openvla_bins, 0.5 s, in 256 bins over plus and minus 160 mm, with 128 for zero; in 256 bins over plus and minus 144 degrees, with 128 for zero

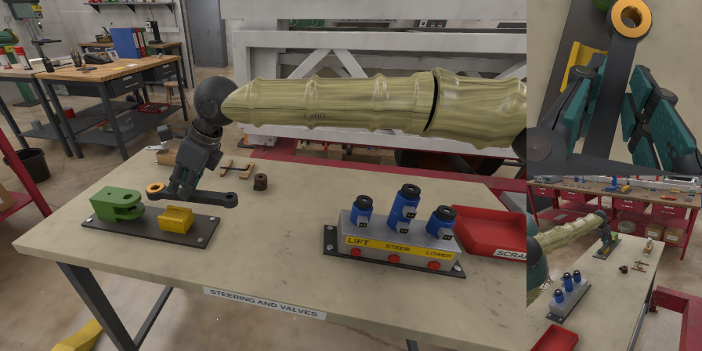R -187 23 576, -46 68 57, 22 -54 81, 26. Camera 1324, 0 -84 -54

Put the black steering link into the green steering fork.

123 157 120 128 128 128 0
